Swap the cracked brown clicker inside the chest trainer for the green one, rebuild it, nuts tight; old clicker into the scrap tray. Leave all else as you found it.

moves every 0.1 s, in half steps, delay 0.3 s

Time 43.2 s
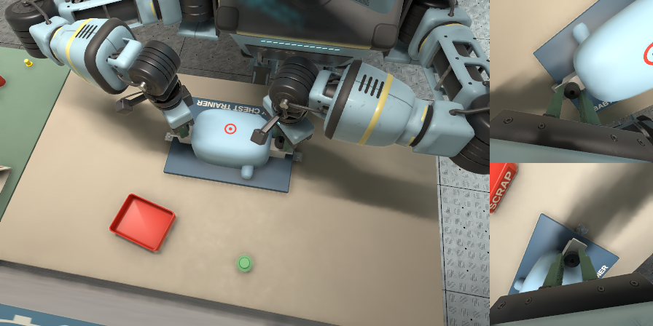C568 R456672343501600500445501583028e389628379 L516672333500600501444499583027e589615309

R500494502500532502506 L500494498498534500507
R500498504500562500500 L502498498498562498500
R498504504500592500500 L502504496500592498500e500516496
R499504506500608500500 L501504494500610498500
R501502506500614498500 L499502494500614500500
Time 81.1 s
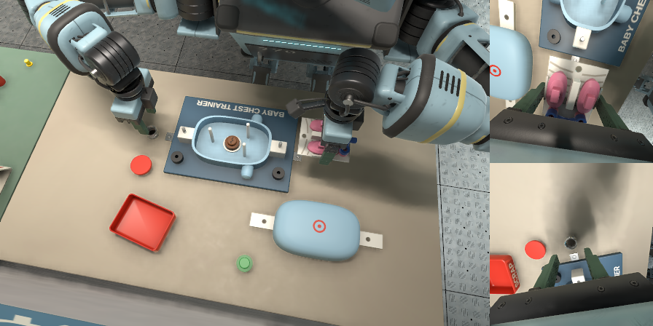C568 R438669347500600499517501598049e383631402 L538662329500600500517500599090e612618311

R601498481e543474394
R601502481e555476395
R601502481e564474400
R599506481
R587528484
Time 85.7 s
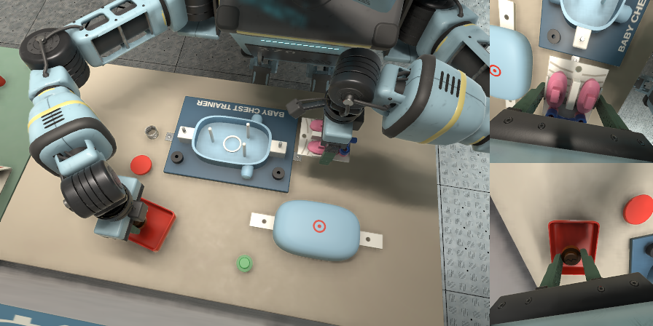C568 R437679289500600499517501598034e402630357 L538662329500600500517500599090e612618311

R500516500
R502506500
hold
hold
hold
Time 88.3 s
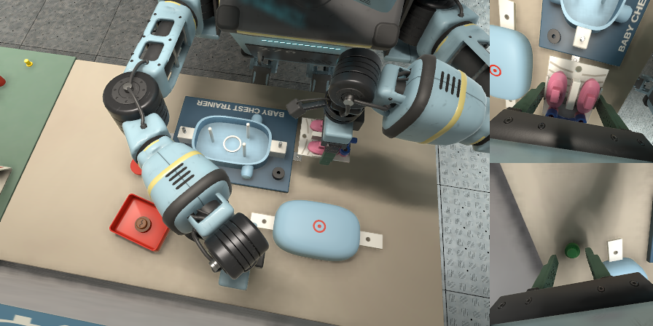C568 R494678267500600500518500598052e449628329 L538662329500600500517500599090e612618311

hold
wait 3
R498516504
R499532506
R498536504
R498526500
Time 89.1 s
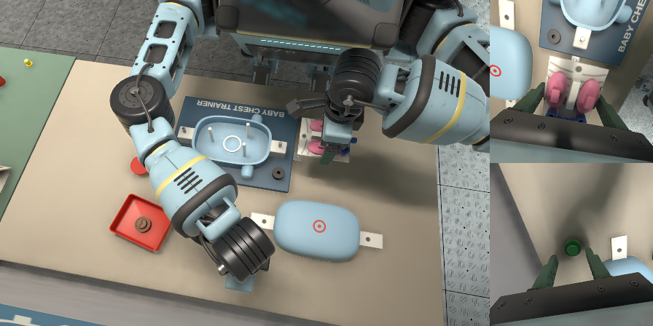C568 R495679267500600500517500598052e449629329 L538662329500600500517500599090e612618311

R500514500
R500504500
hold
hold
R500500500500500500479
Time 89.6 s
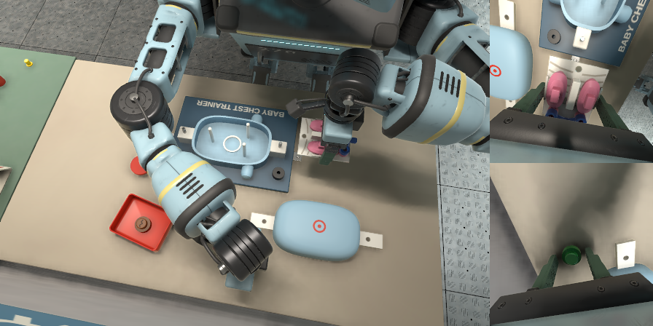C568 R494686267500600500518500598052e448632329 L538662329500600500517500599090e612618311

hold
hold
hold
R500484500
R500460500
R500432504e498460504
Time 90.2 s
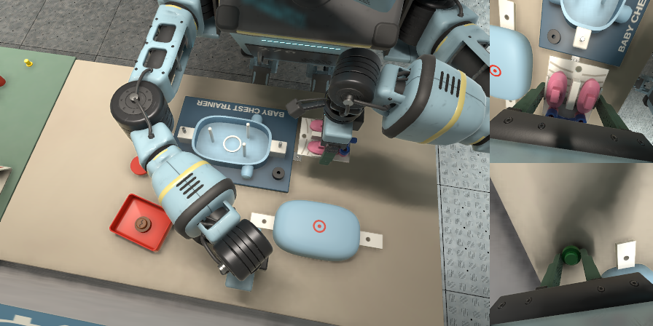C568 R494686267500600500518500598034e448632329 L538662329500600500517500599090e612618311

R499412510e497448506
R497414530e481452510
R495434561
R491460585
R488486597
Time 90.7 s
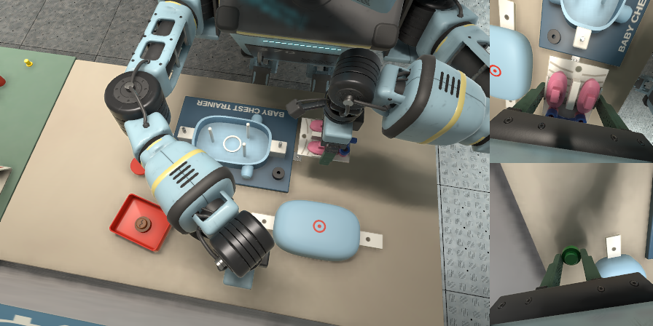C568 R494670269500600499518500598034e446622330 L538662329500600500517500599090e612619311

R489498603e427500533
R489502605e437498532
R489502603e444498531
R489502603e447498533
R491502605e454500530
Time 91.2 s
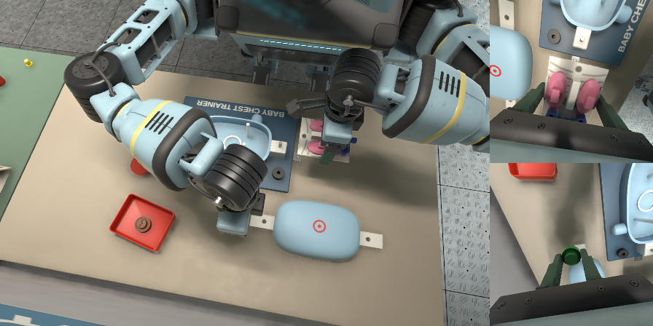C568 R491662294500600499517501598034e427620338 L538662329500600500517500599090e612618311

R491502605e458498530
R491504603e462494529
R491508603
R491528585
R495560553
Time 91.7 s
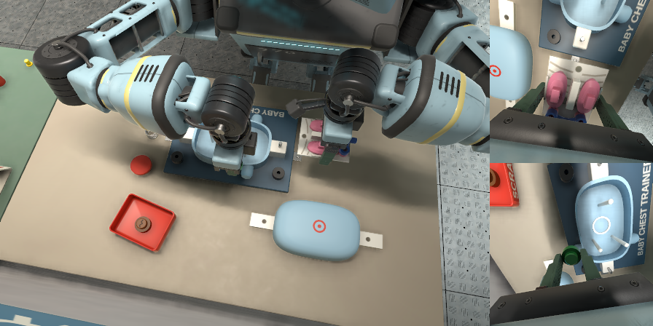C568 R488663322500600499517501598034e415619347 L538662329500600500517500599090e612618311

R498574526
R499566510
R500542502
R500518500
hold
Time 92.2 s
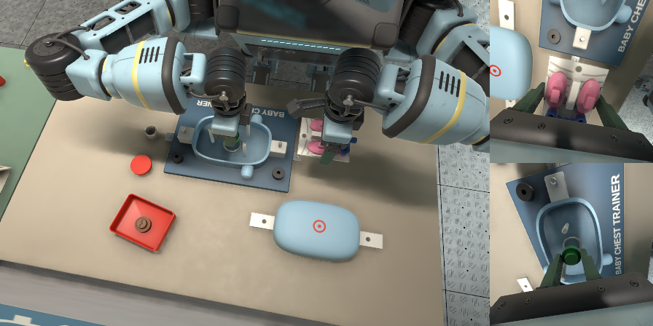C568 R486675338500600500518500598034e410626349 L538662329500600500517500599090e612618311

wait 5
R500502500
R500506500
R500508500
R500508500
R500508500
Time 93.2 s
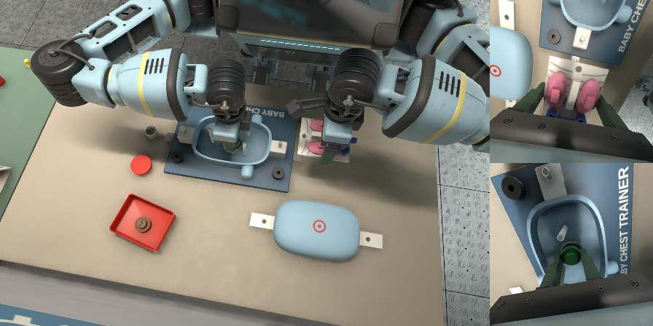C568 R486679339500600500518500598034e410628349 L538662329500600500517500599090e612618311

R500510500
R500510500
R500508500
R500500500
hold
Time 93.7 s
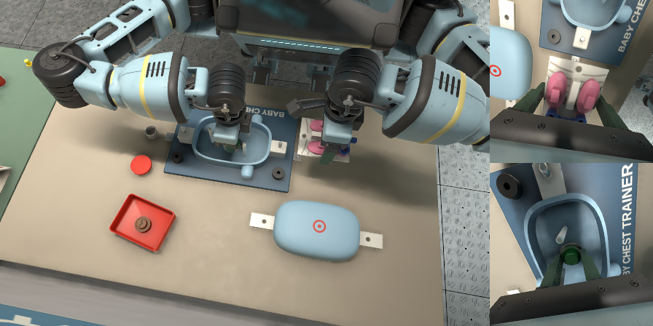C568 R486682338500600500518500598034e410629349 L538662329500600500517500599090e612618311

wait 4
R500498502500500500513
hold
R500498500
R500496500
R500478500
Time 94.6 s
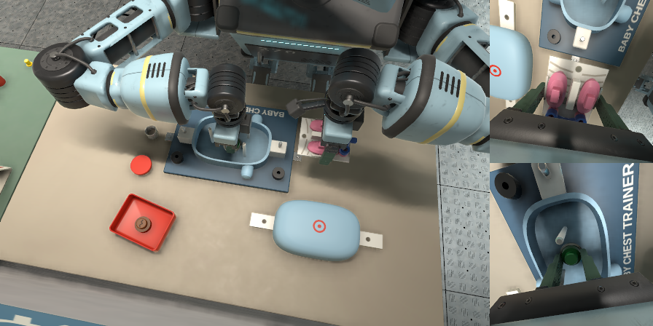C568 R486682339500600500518500598041e410629349 L538662329500600500517500599090e612618311

R498456500
R488434503
R470426507
R441446511
R417474515
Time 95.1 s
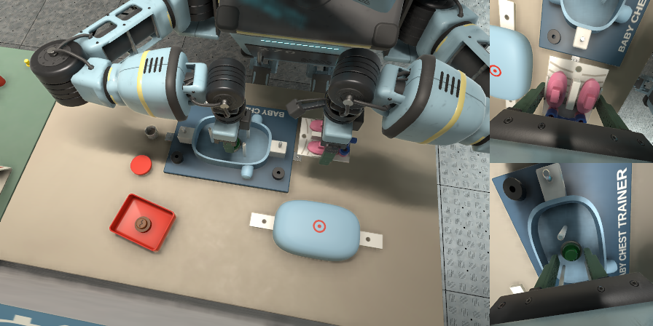C568 R486675339500600500517500598047e410625350 L538662329500600500517500599090e612618311

R407492518e430508590
R405498518
R405500518500502500500
R405500518
R405502518
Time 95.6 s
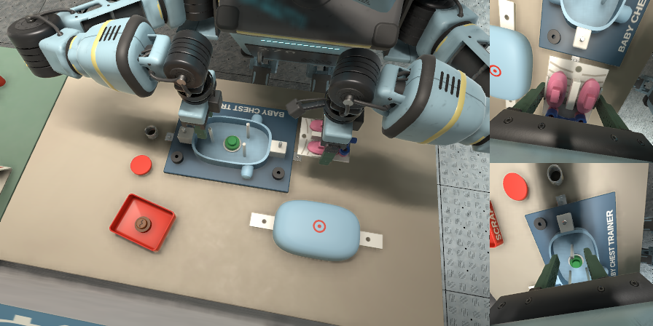C568 R467665342500600500518500598047e394624371 L538662329500600500517500599090e612618311

R407508516
R423532515
R443556511
R468562505
R490554501
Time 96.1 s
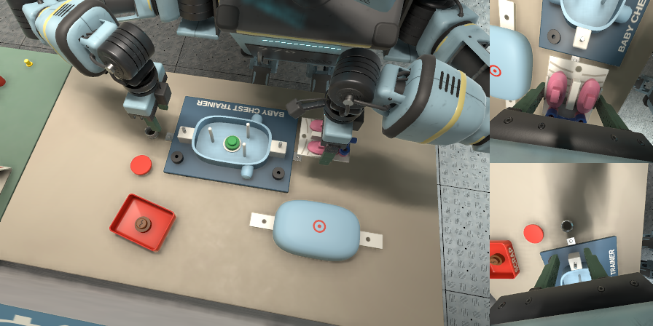C568 R441666347501600499518500598047e384630398 L538662329500600500517500599090e612618311

R500530500
hold
R500500500
hold
hold
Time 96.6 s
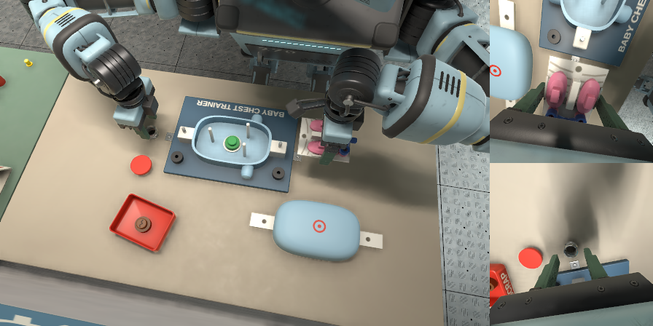C568 R435679348500600500518500598047e383633404 L538662329500600500517500599090e612618311

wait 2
R500518498
R500536498
R500536498
R500528500
R500514500
hold
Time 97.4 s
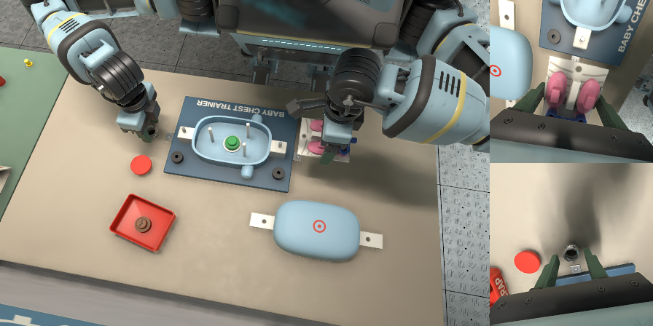C568 R435685348500600500518500598047e383635404 L538662329500600500517500599090e612618311

hold
R500500500500500500480
hold
hold
hold
R500486500
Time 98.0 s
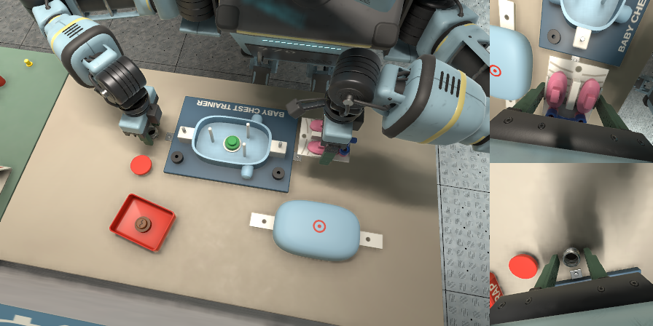C568 R435687348500600500518500598039e383635405 L538662329500600500517500599090e612618311

R500462500
R504434500500500500497
R510414499500500500497e502474478
R530414495500500500497e504470455
R559434489500500500497e514470427 Le500502500
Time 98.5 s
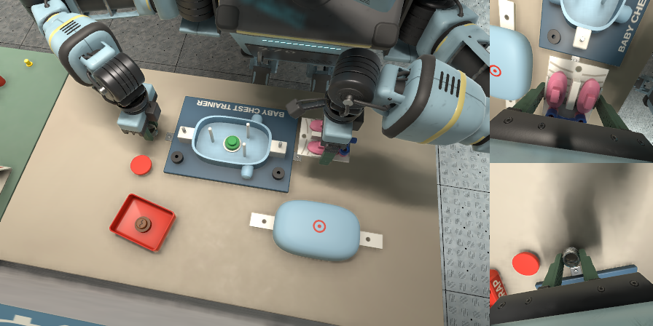C568 R435681348500600500518500598030e383634404 L538662329500600500517500599090e612618311

R583462485502500500497e522476404
R595484482502500500497e531476395
R601496481500500500497
R603498481500500500497
R603500481
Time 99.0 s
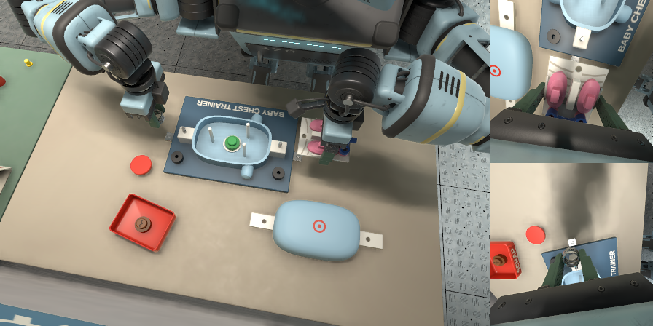C568 R450664345500600500518500598030e388626383 L538662329500600500517500599090e612619310

R603502481
R593514484e567486418
R575536487e555502437
R549550492e539520458
R520554496e513528483
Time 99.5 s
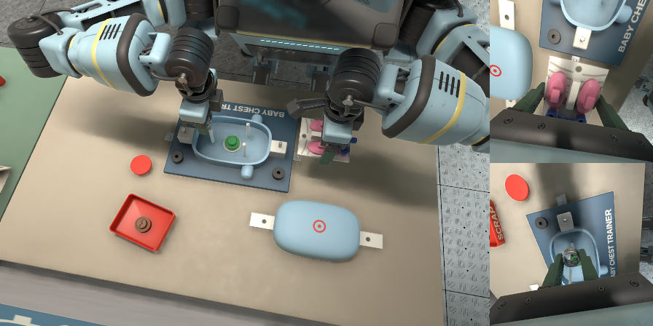C568 R478664340499600500518500598030e406621355 L538662329500600500517500599090e612619310

R502540500e498520498
R498516500
hold
hold
hold
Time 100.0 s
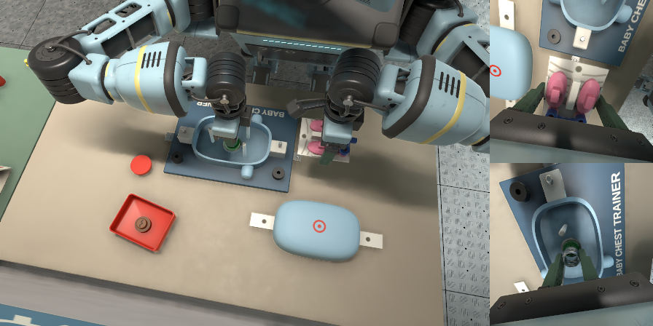C568 R486675339500600500519500598030e411626349 L538662329500600500517500599090e612619310

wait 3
R500502500
R500506500
R498510500
R498510500
R500508500
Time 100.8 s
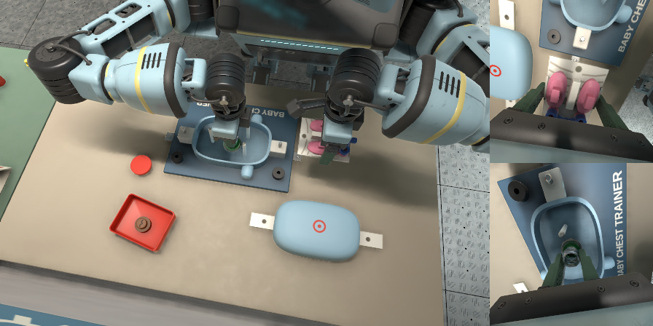C568 R486676339500600500518500598030e410626349 L538662329500600500517500599090e612619310

R500508500
R500510500
R500510500
R500508500
R500508500
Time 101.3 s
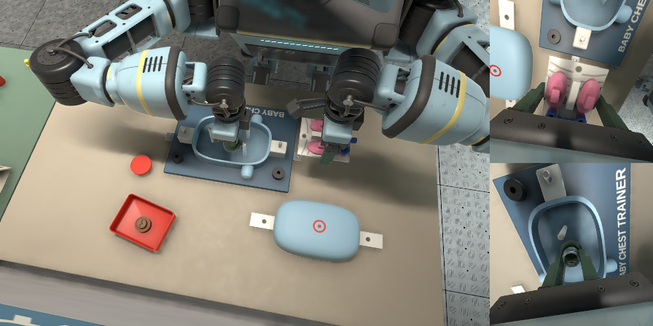C568 R486678339500600500518500598030e410628349 L538662329500600500517500599090e612619310

R500508500
R500500500
hold
hold
hold
hold
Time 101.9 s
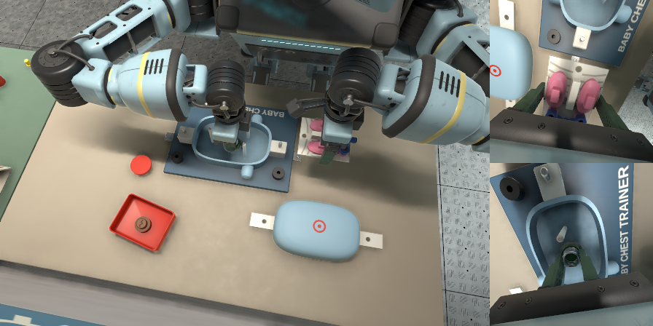C568 R486679339500600500518500598030e410628349 L538662329500600500517500599090e612619310

hold
R500498500500500500537
hold
R500498500
R500494500
R500476500
R496456498
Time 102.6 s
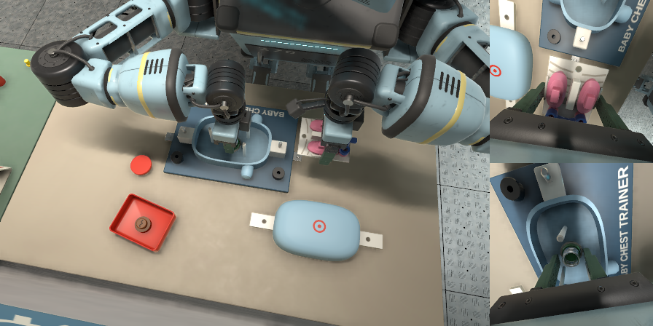C568 R486679339500600500518500598060e410628349 L538662329500600500517500599090e612619310

R476440496
R453436490
R426458484
R410484480
R404498478e444514573
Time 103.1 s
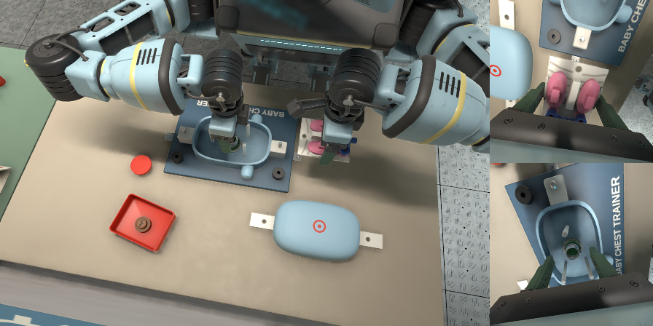C568 R483668338500600500518500598067e406623353 L538662329500600500517500599090e612619310

R404500478e450512573
R402500476e460510570
R404500478
R406502478
R406508478
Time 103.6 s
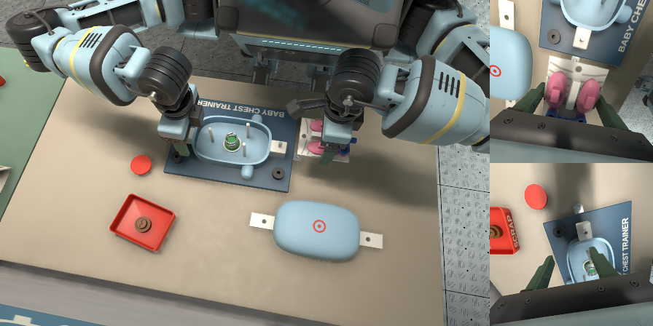C568 R458665332500600500518500598067e392626373 L538662329500600500517500599090e612619311

R420532481
R438556485
R467564493
R490556497
R500532500
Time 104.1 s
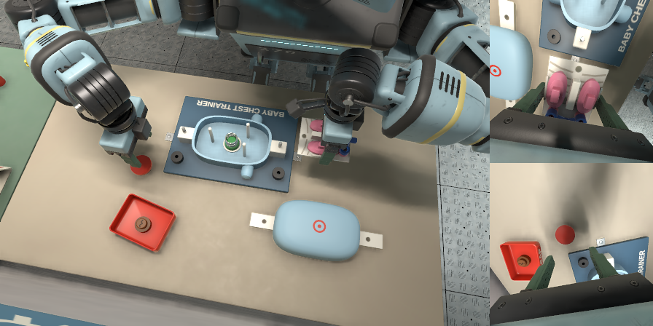C568 R434670326500600500518500598067e387631386 L538662329500600500517500599090e612619310

hold
hold
hold
hold
hold
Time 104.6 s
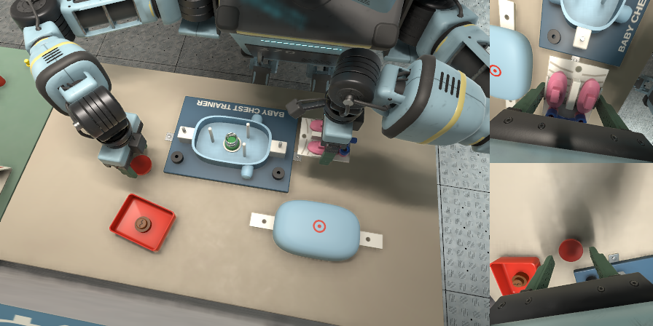C568 R431679326500600500518500598067e386634387 L538662329500600500517500599090e612619310

hold
R500518498
R500536496
R500538498
R500528500
R500516500
hold
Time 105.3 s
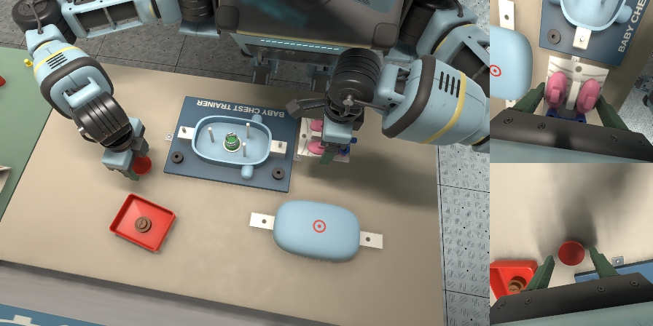C568 R431685325500600500518500598067e386636387 L538662329500600500517500599090e612619310

hold
hold
R500500500500498500481
hold
R500500500500500500500
hold
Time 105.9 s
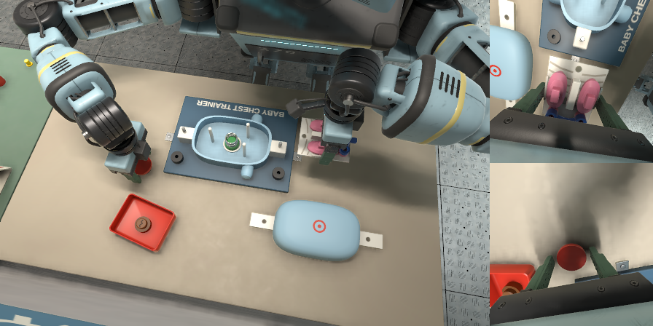C568 R431687325500600500518500598065e386636387 L538662329500600500517500599090e612619310

R500486500e498488502
R500460500
R502432502
R510412503
R531414507
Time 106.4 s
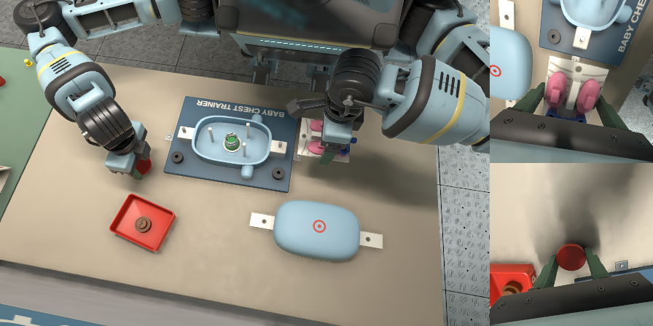C568 R431685325500600500518500598050e386634387 L538662329500600500517500599090e612619310

R560434515
R584460519e518476452
R596484522e523480444
R598496524e531482441
R602500523e534484435
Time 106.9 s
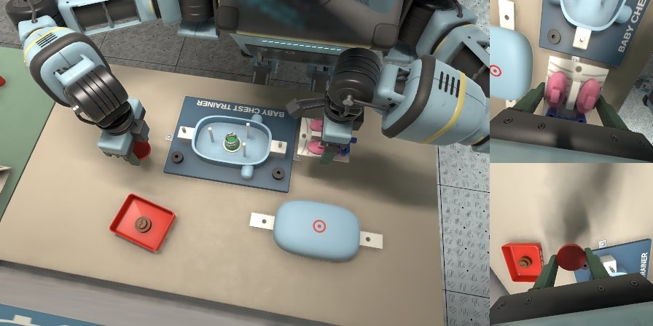C568 R441665327500600500518500598050e389628380 L538662329500600500517500599090e612619310

R600500523e542480432
R602502523
R598504524
R594508522
R572518518
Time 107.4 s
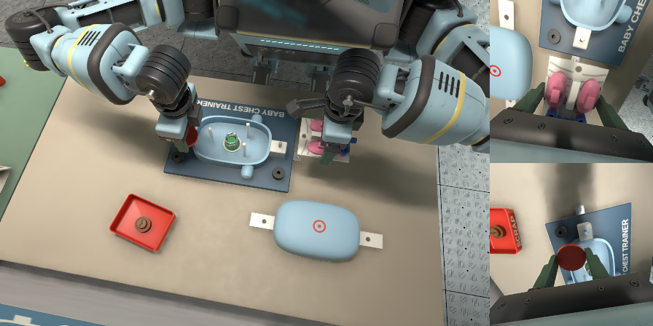C568 R468664334499600500518500598050e400622361 L538662329500600500517500599090e612619310

R539534509
R512534503500500498500
R502518500
hold
R500500500
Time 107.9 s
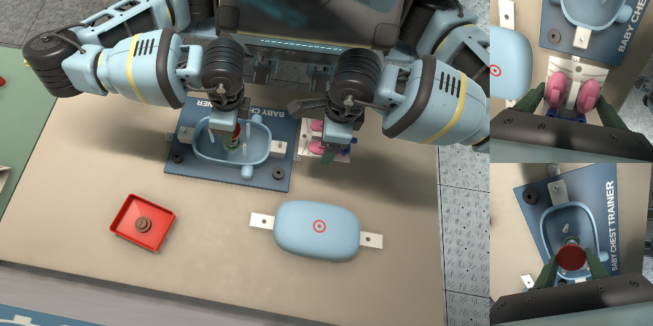C568 R486669339499600500518500598050e411623349 L538662329500600500517500599090e612619310

hold
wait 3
R500502500
R500506500
R500510500
R500512500
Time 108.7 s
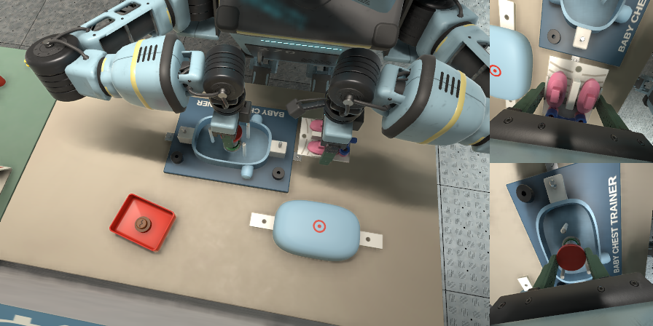C568 R486670339500600500518500598050e411624349 L538662329500600500517500599090e612619310

R500510500
R500510500
R500510500
R500510500
R500510500e496496502
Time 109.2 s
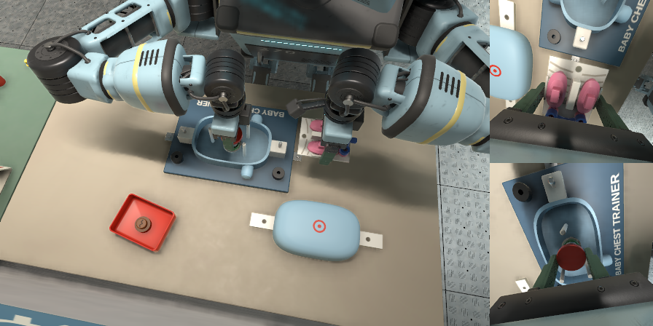C568 R486673339500600500518500598050e411626349 L538662329500600500517500599090e612619310

R500510500e496496502
R500510500e498506500
R500510500
R500508500
R500500500
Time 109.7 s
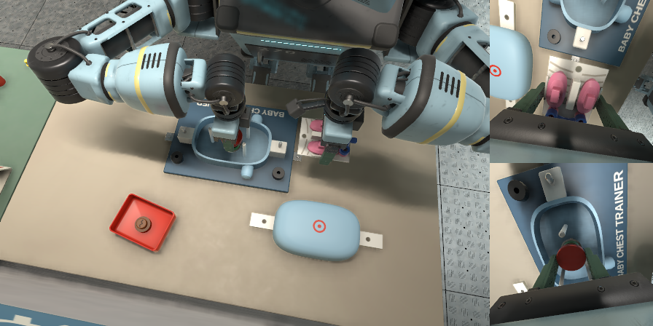C568 R486676339500600500518500598050e410626349 L538662329500600500517500599090e612619310

hold
hold
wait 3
R500498500500500500517 L500498500
L500496500
hold
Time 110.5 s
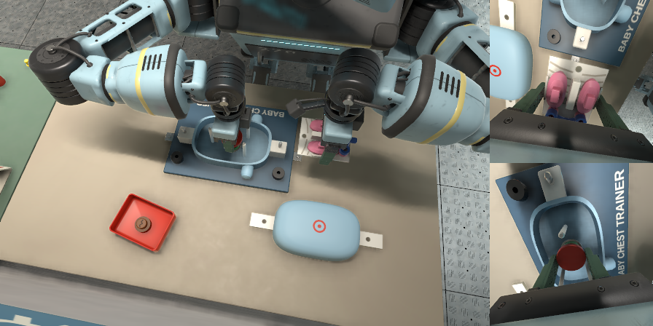C568 R486676339500600500518500598050e410627349 L538662329500600500517500599090e612619310

R500496500
R500482500
R496466500
R478452500
R456448498 L496498500
